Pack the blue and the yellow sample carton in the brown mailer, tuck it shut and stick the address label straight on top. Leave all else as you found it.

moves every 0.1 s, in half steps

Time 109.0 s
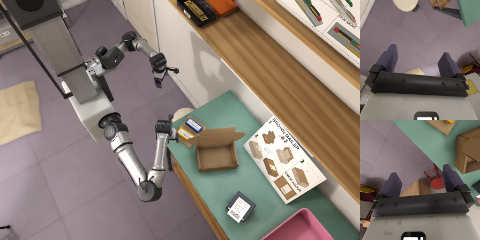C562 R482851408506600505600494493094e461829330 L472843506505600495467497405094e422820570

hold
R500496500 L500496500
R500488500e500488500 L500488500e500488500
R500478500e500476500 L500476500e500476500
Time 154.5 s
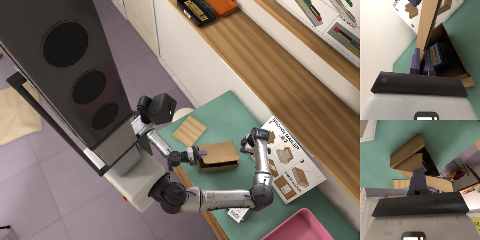C562 R586851388473596491479485403000e584798314 L536864390598507517505579438007e434854441

R467454485517486471500
R453472484517486473500
R442486480515484473500
R436496478515484471500
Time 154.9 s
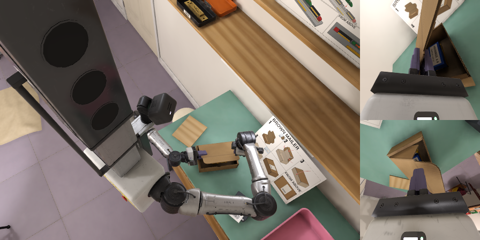C562 R575846384496600501489501401000e585794303 L536864390598507517505579438007e434854441

R436498480515482471500
R438498480513482473500
R437498482511482473500
R445502483508484475500
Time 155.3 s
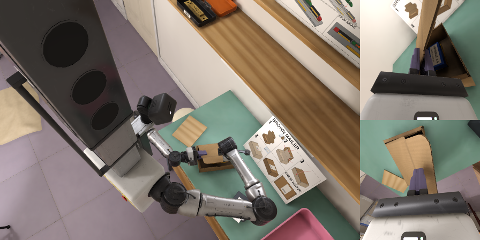C562 R561845380516598512504511401000e584794299 L536864390598507517505579438007e434854441

R457506488506488480500 L500500500500498498500
R475522488503492488500
R492540483e495512493
R500552480e495510485 L500500500500500498500
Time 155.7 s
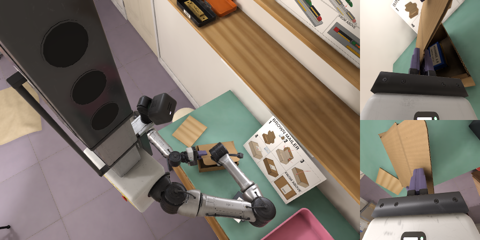C562 R557851376523596515510513401000e583797298 L536864390598507518505579439007e434854441

R502558480e494518483
R499562492
R497560510498500500500
R494552524
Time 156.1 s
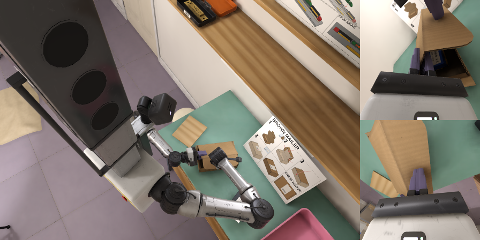C562 R557862377523596515510513401000e582801297 L536864390598507517505580440006e434854441

R489540535
R487534529 L500500498502498498500
R493534511 L503510490512500499500
R497536492 L504518484522502500500
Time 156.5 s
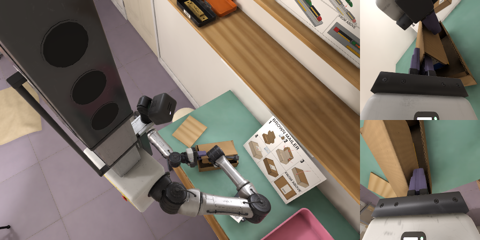C562 R555869380523596514510512401000e582806303 L536866390598507519505584446006e435855440

R500538484 L504522480528502501500
R502536484 L502524482528502501500
R501530488 L502522484526502500500
R501522492 L501516488518502500500
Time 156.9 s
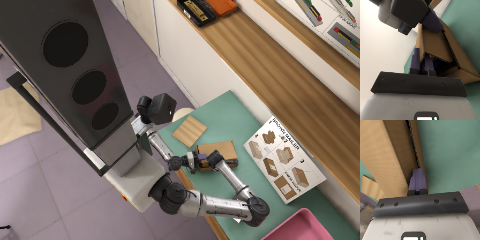C562 R555876377523596514510512401000e581809301 L537870387598505520503593464006e438855438

R500510496 L501508492508502499500
hold
hold
hold
R501482494e505484494 L500500496500502498500
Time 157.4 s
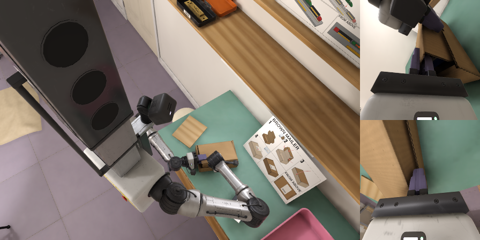C562 R555877376523596514510512401000e581810300 L537871387598505520503594466006e438855438

R501462486e505474484
R503446492e507470487
R502442504
R502456526
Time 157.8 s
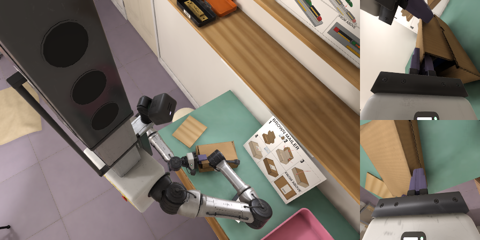C562 R555866375523596514510512401000e582804298 L537871387598505519502594466006e438855438

R502478546
R501496552
R501504548
R501516530
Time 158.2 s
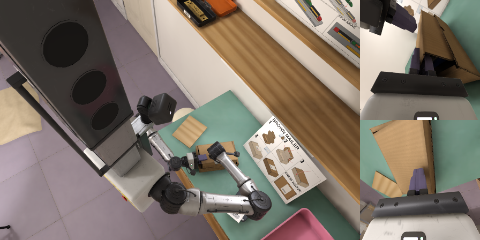C562 R556864385523596514510512401000e583805308 L537871387598504519503594466006e438855438

R501524512 L500502500500500498517
R500520502
hold
hold
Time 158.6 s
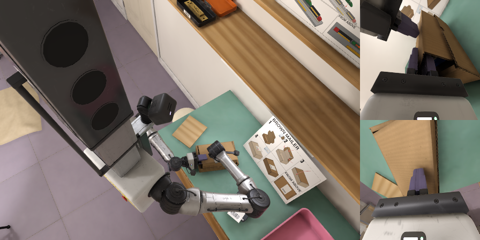C562 R556867387523596514510512401000e582807309 L537871387598504519503594466017e438855438

hold
hold
L496498500
L482496500
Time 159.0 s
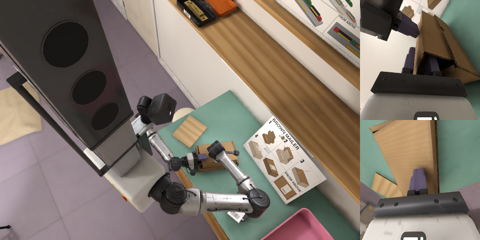C562 R556867387523596514510512401000e582807309 L537871387598504519503594466024e438855438

L462492498
R498502500 L444494497
L434496496500500500503
L434498494
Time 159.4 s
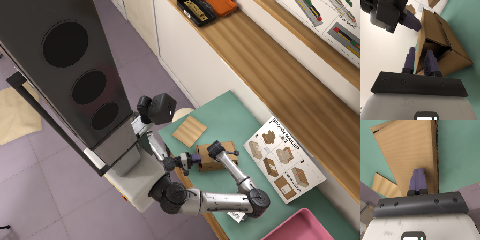C562 R556867387523596514510512401000e582807309 L526870386598504519503594466023e430856440

R498504498 L444500495
R501518494 L466500497e481498508
R501534488
R501538488
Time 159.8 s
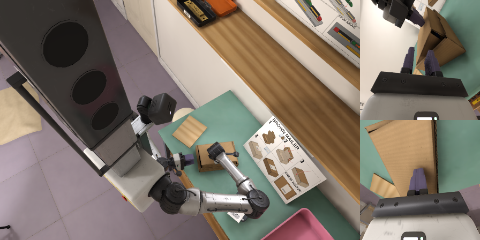C562 R556871386523596514510512401000e581808308 L518870385598504519503594466027e425856442

R501536488
R501532490
R501526492e498506500
R500516496
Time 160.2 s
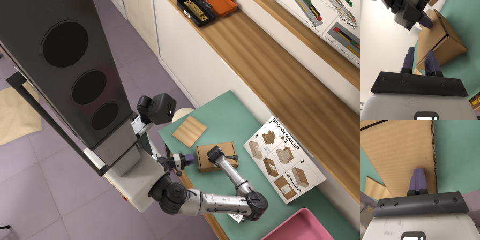C562 R556878384523596514510512401000e581811307 L518870385598504519503594466027e425857442

hold
hold
hold
R504476500502500500500 L492500497
